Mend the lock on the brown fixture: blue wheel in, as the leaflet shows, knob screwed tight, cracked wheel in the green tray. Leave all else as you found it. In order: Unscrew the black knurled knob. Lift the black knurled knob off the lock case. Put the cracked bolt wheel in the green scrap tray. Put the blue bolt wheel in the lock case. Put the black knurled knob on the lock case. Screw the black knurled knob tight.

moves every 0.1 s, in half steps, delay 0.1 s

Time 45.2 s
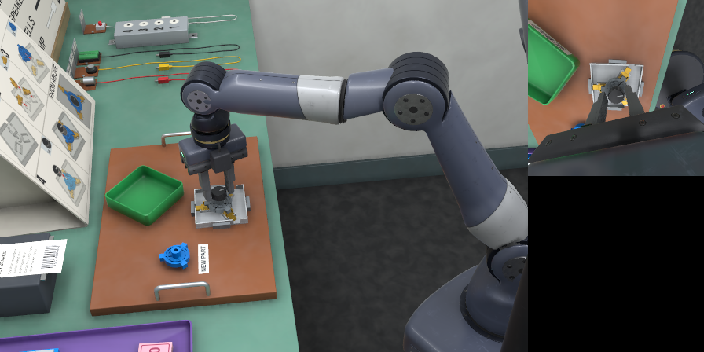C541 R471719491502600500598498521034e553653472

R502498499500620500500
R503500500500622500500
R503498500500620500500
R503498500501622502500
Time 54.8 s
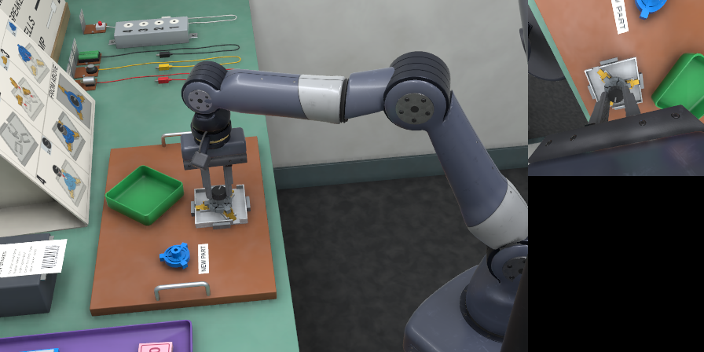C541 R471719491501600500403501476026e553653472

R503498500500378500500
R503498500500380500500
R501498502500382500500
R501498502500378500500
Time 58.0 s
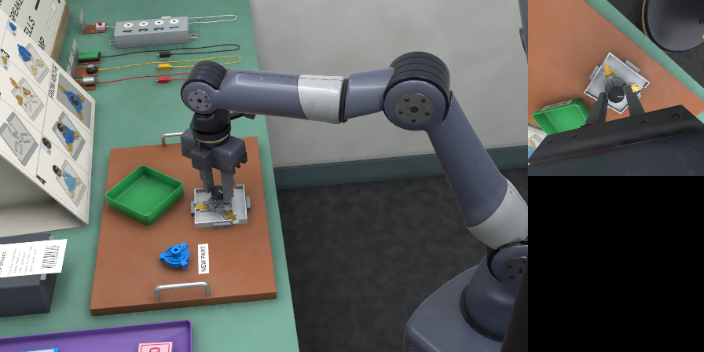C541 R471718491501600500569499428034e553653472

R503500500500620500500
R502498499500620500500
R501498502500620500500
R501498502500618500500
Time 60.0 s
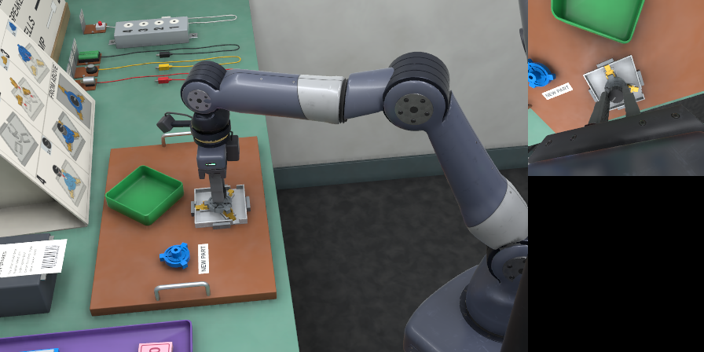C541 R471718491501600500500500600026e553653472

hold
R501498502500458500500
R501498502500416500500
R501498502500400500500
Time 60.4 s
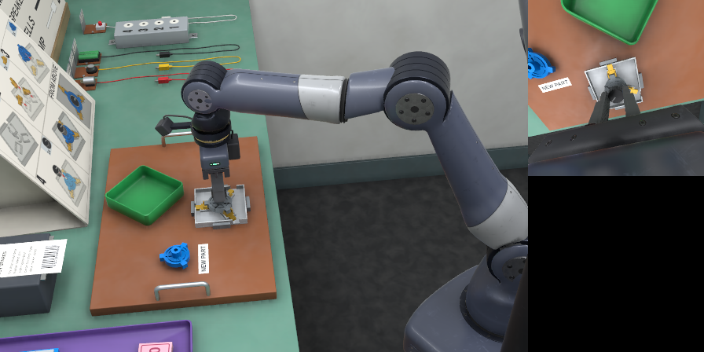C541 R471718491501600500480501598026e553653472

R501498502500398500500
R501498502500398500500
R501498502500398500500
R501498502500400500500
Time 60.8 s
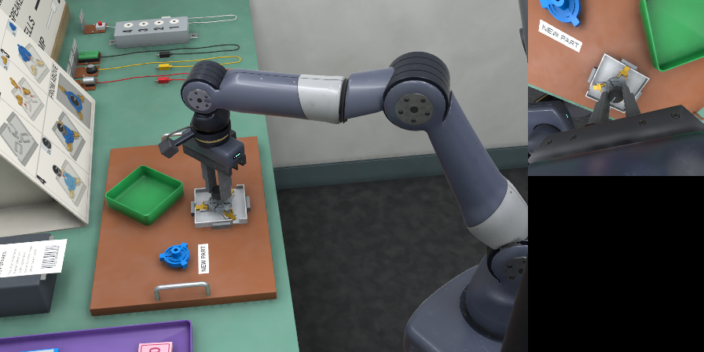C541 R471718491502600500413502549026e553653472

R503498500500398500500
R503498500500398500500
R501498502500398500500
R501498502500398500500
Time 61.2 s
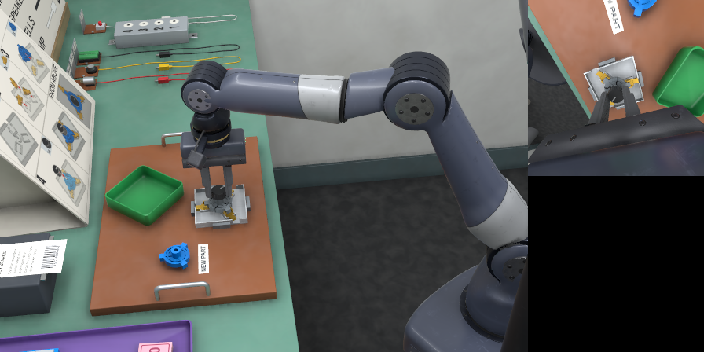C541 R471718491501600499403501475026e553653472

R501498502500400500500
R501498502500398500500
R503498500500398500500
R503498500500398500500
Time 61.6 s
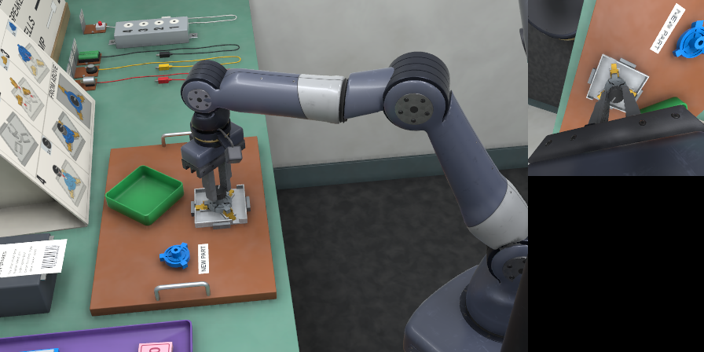C541 R471718491501600499447500415026e553653472

R501498502500406500500
R500496500500440500500
R503494500
R503488500
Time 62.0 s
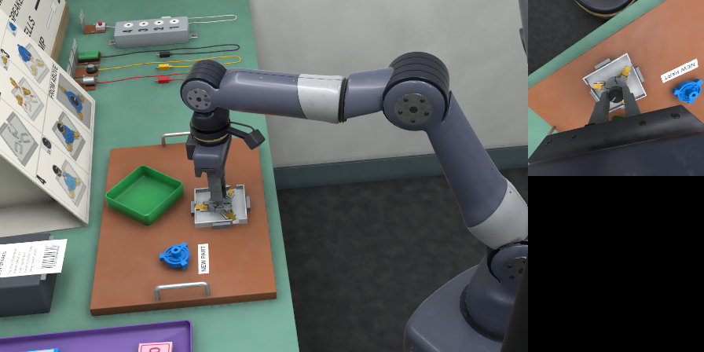C541 R471718491502600499489499401026e552653472

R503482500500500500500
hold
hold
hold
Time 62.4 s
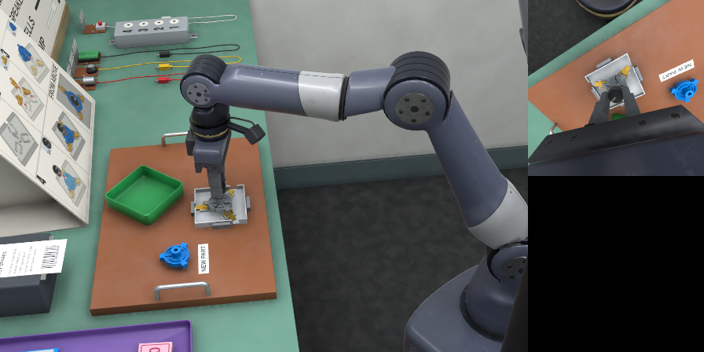C541 R471716491502600499489500401026e553653472

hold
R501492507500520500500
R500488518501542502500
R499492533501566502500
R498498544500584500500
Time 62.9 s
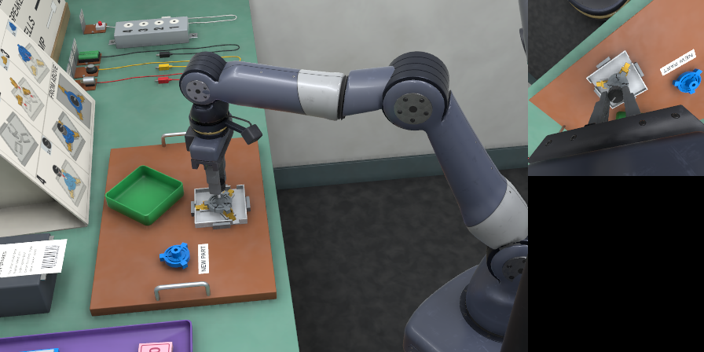C541 R471714493501600500468500405026e552653473

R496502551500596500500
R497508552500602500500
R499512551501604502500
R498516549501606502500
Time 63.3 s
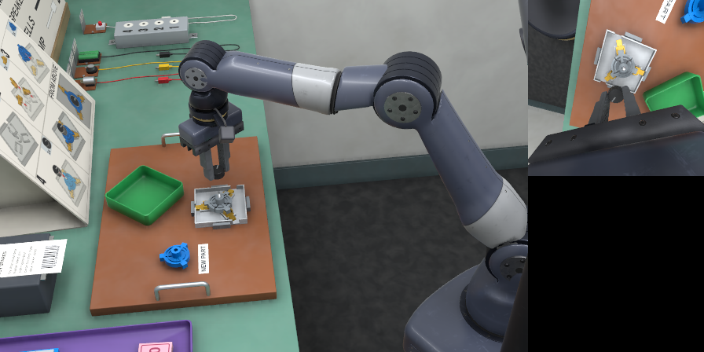C541 R470716504502600499413501451026e549656479

R498520544501598502500
R499526538500592500500
R499524527500576500500
R500522516501558502500
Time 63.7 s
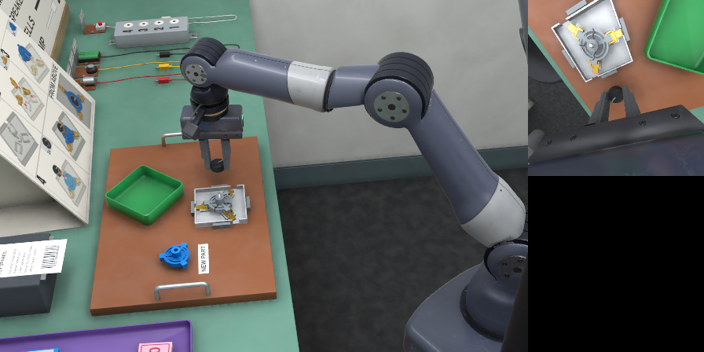C541 R469721513502600499402502520026e547659483

R502522506501530502500
R503520500
R503514500500502500500
R503506500
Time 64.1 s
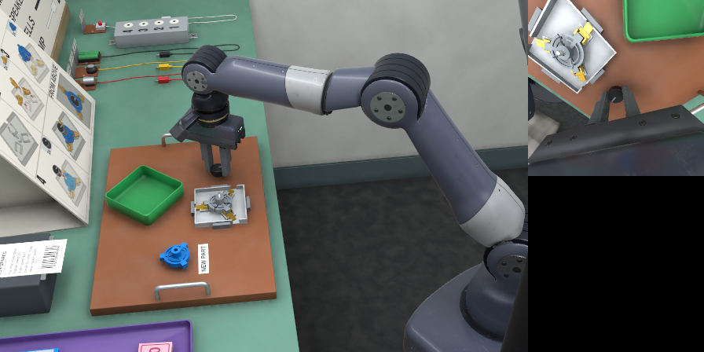C541 R469726514501600500408501538026e547660483

R503502500
hold
hold
R502498499500500500510
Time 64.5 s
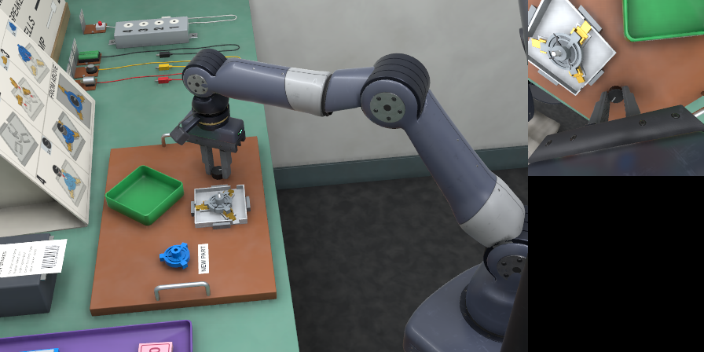C541 R469726514502600500408502539026e547660483

hold
hold
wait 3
R503490500500500500506
R503482500
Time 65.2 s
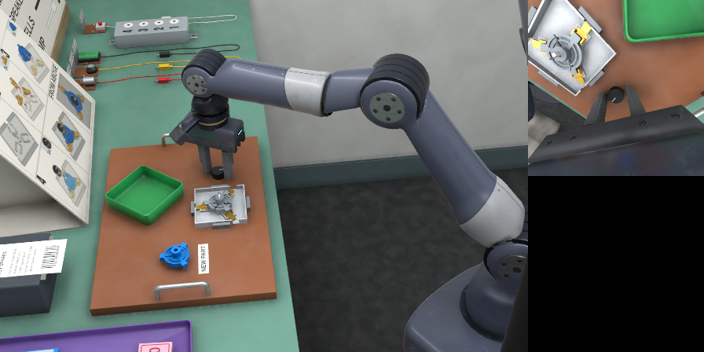C541 R469726514502600500408502539036e546660483

R503474500
R504468499497502503500
R505466490488514513500
R507468481478528524500
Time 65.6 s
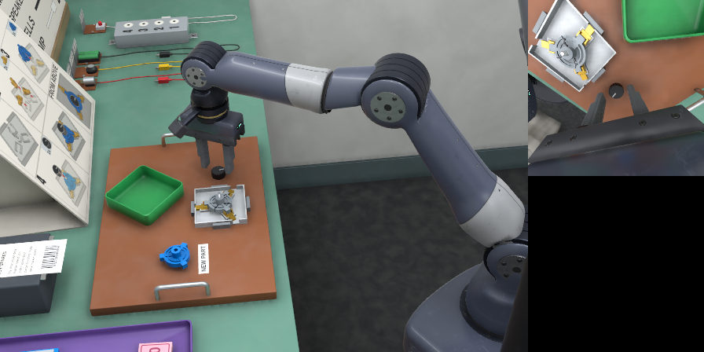C541 R469721514500600498409501541042e549658483

R513470465470540536500
R516472454463550543500
R519476449460554545500
R518482447460554545500
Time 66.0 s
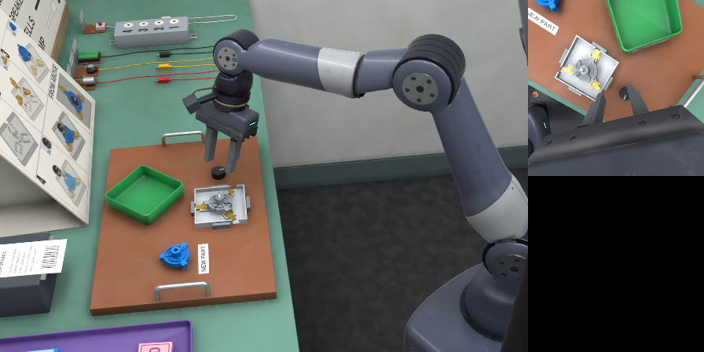C541 R471716507475595482424492564042e561649481

R518486447461552547500
R516490452463548543500
R514496461469542535500
R509502471475532527500
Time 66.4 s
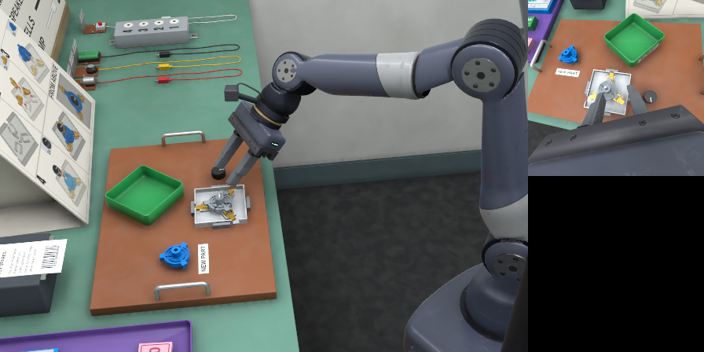C541 R474713495434571476461495592042e584639471

R503504482486520517500
R501506492491512511500
hold
hold
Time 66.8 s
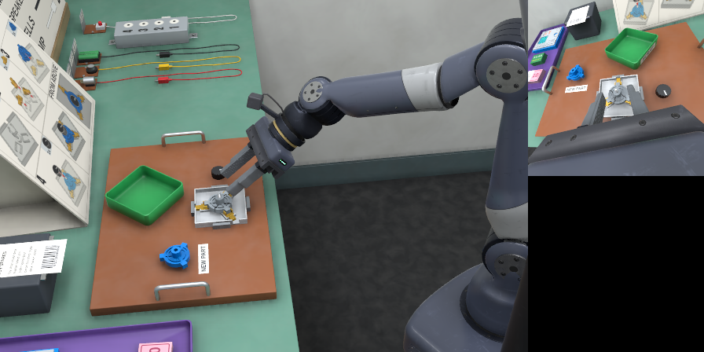C541 R475714492423560479475501597042e586639470

hold
hold
R489510496
R478522493
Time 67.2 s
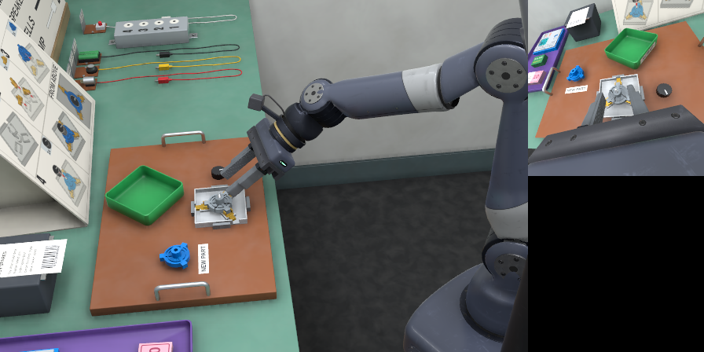C541 R474714492423560479475501597042e586639470

R478526493501500502500
R485520495
R493514495
R496508498
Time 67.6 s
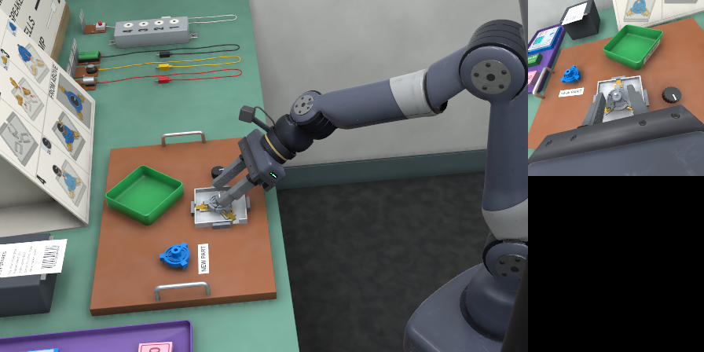C541 R470720490422560479475500597042e580640471

R500504500
hold
hold
R503500500500500500467
hold
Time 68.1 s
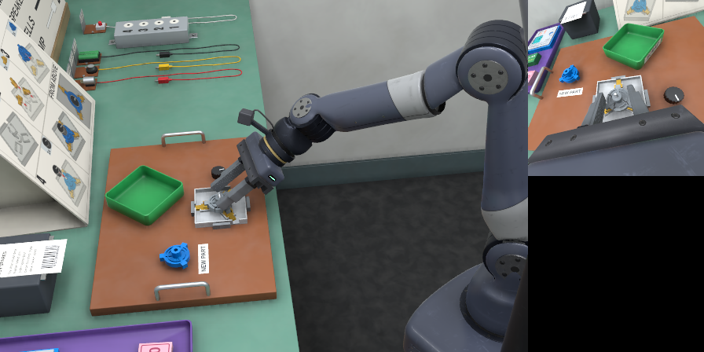C541 R469720490422560479475500597042e580640472

R501498502
hold
hold
hold
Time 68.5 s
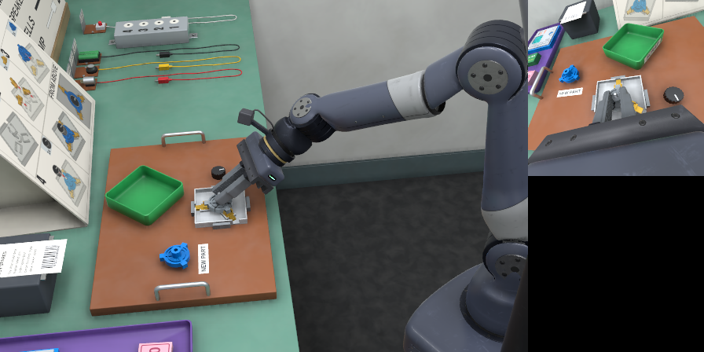C541 R469720490422560479475500597016e580640472

hold
R502500499500500500493
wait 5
R501494502
R501486502
R501474502
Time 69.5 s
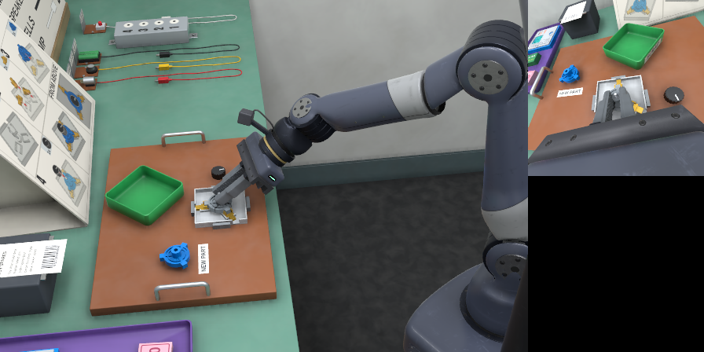C541 R469720490423560479475500597015e580640471

R503468500
R502464499
R497464500
R475470505498498501500
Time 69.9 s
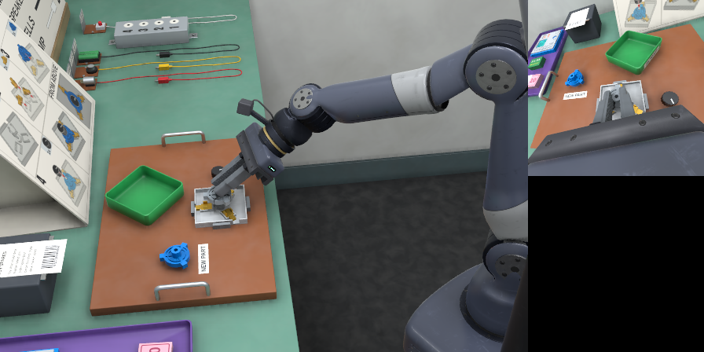C541 R469713490423560479475500597015e583639470

R451478510498494501500
R425490514500490500500
R408496516501490502500
R402502518501490502500
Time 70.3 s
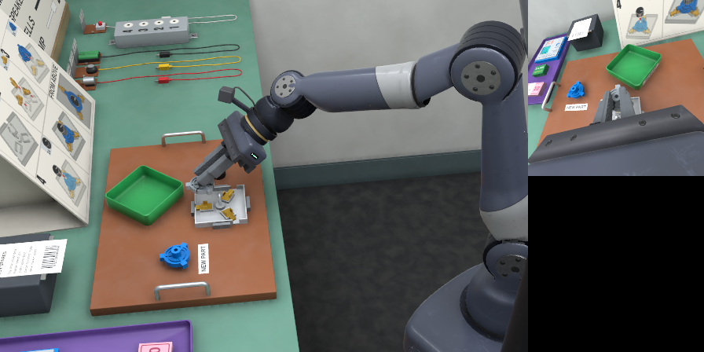C541 R457710492424560475470501595015e571644475

R408504516498490501500
R424506513498492501500
R441508511500494503500
R461508507501496502500
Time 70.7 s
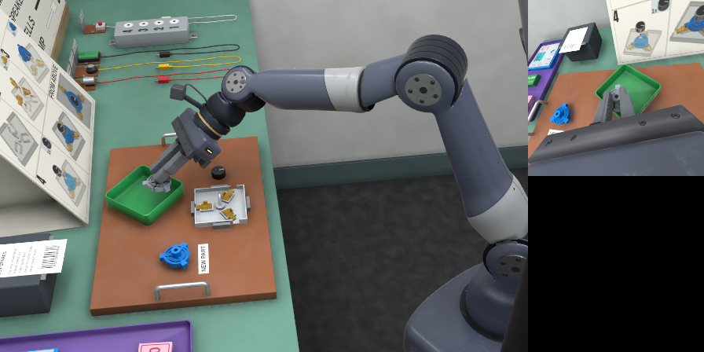C541 R440711496426560470464501593015e558651480

R477508504
R491504502
hold
hold
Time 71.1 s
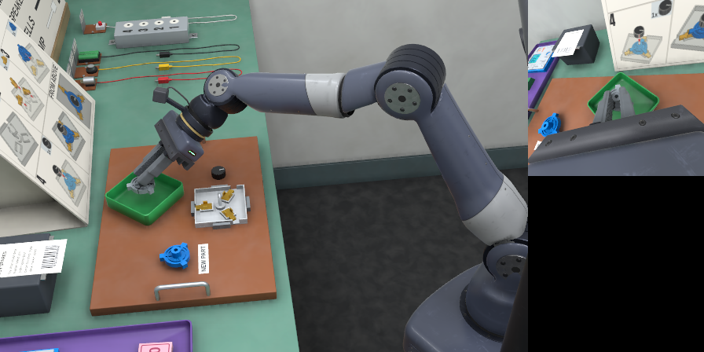C541 R433713497426560469462500592015e552655482

hold
R503514500
R503530500500498500500
R503536500
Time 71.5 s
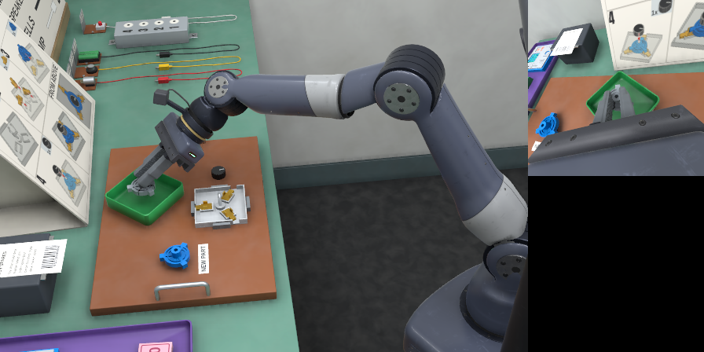C541 R433716497426560469461500592015e551656483

R503528500
R503518500
R503510500
hold
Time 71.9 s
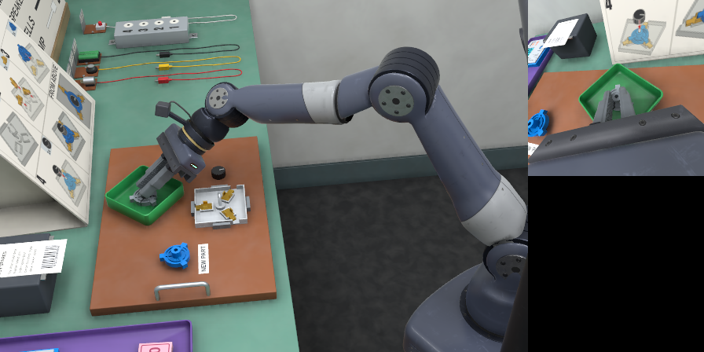C541 R433721497426560469461500592015e550657483

hold
hold
R503498500500500500510
hold
hold
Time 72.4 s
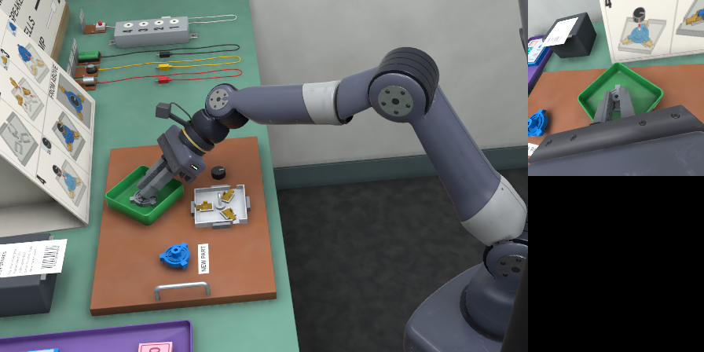C541 R434722497426560469461500592021e550657483

hold
hold
hold
R503488500501500502511
R503476500
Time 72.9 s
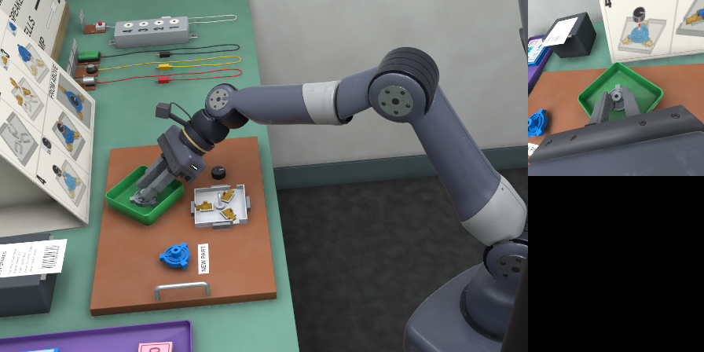C541 R434721497426560469461500592031e550657483

R502464499
R505460496500498500506
R519462476498494501500
R538470452498488501500
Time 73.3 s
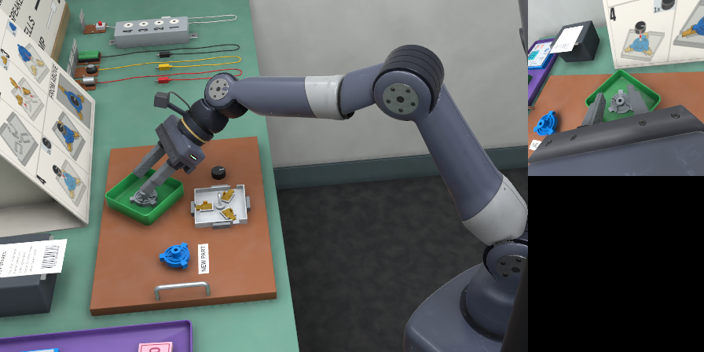C541 R435714495426560468460500591042e553655482

R555480426498482501500
R565490410498478501500
R567498403498476501500
R567502406498476501500
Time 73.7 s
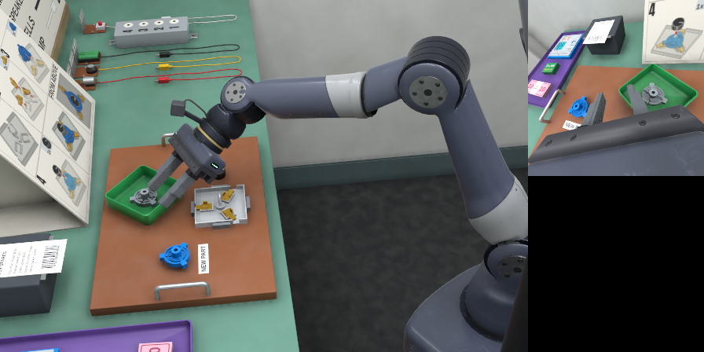C541 R446711479431558458448500586042e560649477

R556506418497480500500
R543508434497484500500
R527512455500488500500
R515510471500492500500
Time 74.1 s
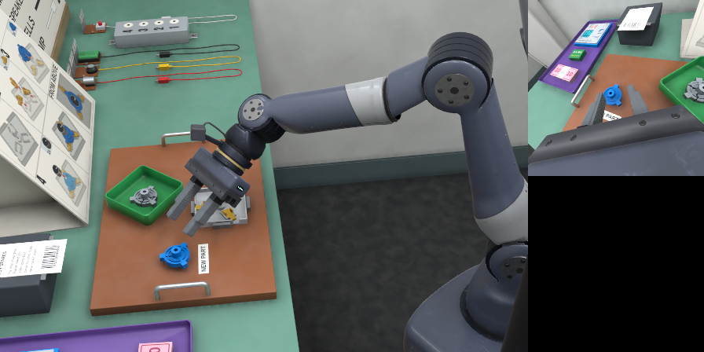C541 R456713462437558448437500577042e567645471

R507506486
hold
hold
hold
R492510494
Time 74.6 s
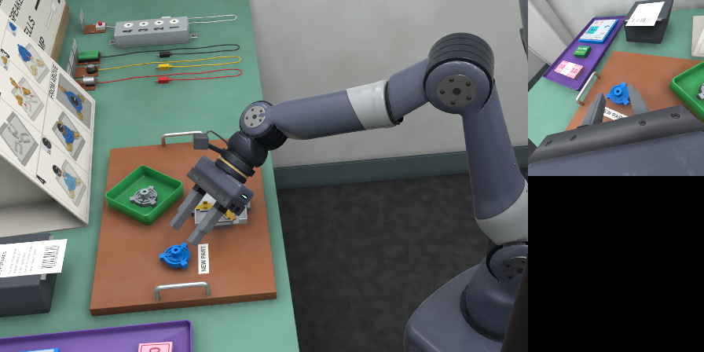C541 R457714460438557447435501576042e567645471

R483522486
R483524486
R487518490
R493512495
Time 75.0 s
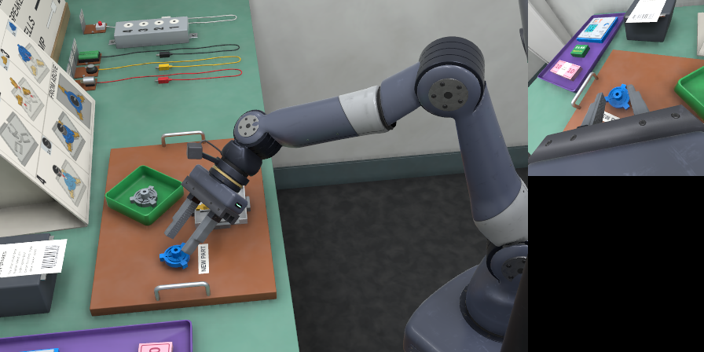C541 R454719458438558447435501576042e563647470

R497508497
hold
R503500500
R503498500498500501466
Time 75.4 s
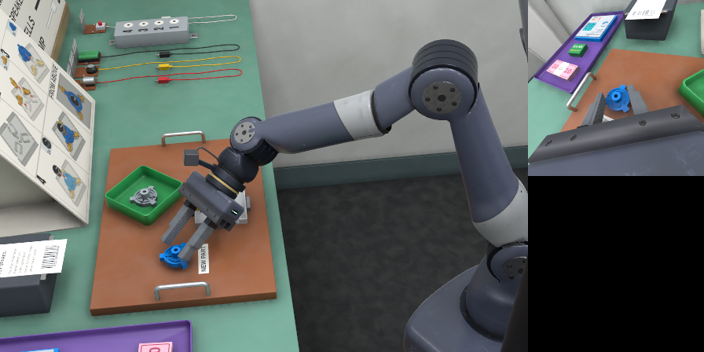C541 R453720457438558447435501576042e562647471

hold
hold
hold
hold
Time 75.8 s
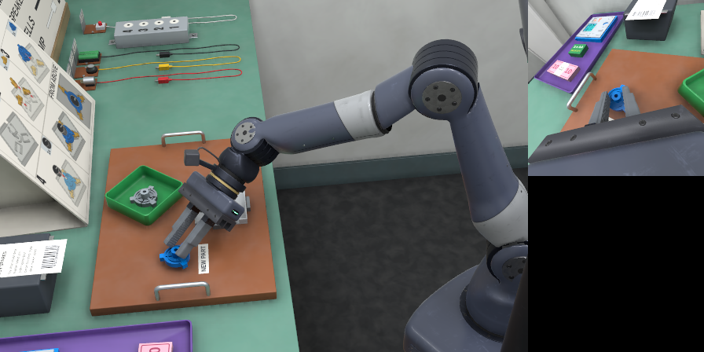C541 R453720457438557446435501576017e562647471

hold
hold
hold
R501494502
R501488502
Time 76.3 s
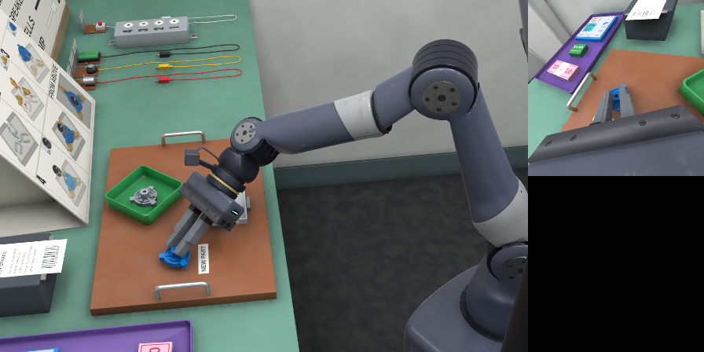C541 R453720457438557446435501576015e562647471

R503478500
R504470505501500502500
R511464519
R521462540
